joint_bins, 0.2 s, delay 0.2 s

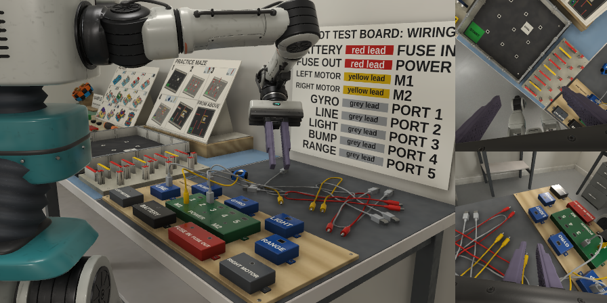R joints 111 77 -134 89 -80 111 3, 227 -525 97, -71 -4 -70, -9 99 4, 21. L joints 122 1 -96 69 -58 97 -111, 439 -43 331, 0 0 -100, 0 -100 0, 128. Torso joints 337. Base. Camera -709 -447 364, 97 4 -25, 4 -100 0

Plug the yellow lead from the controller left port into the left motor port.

124 128 130 127 128 126 128 43 128 128 128 127 128 128 128 255 127 128 128 128
